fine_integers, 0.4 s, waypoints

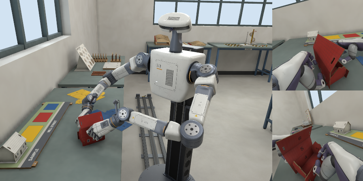R 527 -198 44, 5 79 -61, 99 5 15, 0, tips 17 36 103, 19 59 106, 7 43 71, -10 41 63, -21 40 57. L 531 -113 53, -4 -49 -87, -95 30 -13, 19, tips 20 -23 107, 17 -70 108, 6 -44 74, -10 -40 66, -21 -39 59. Base. Camera 1036 708 673, -65 -67 -36, -73 69 2
52677,-19802,4399,-16036,-18041,-9422,39,1731,3588,10325,1853,5921,10595,671,4335,7110,-1013,4060,6292,-2128,3969,5696,53085,-11261,5313,15952,-22542,5555,1897,1998,-2308,10678,1682,-7027,10771,627,-4384,7447,-958,-4001,6615,-2125,-3891,5943,0,0,0

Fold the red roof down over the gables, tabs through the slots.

52426,-19680,3113,-16018,-17981,-9187,179,1775,3497,10513,1855,5909,10691,671,4335,7010,-1027,4064,6202,-2054,3980,5643,52255,-12354,11524,13134,-25571,6062,1881,1768,-2324,10661,1669,-7018,10773,620,-4406,7416,-964,-3993,6646,-2068,-3894,5938,-8,-9,3
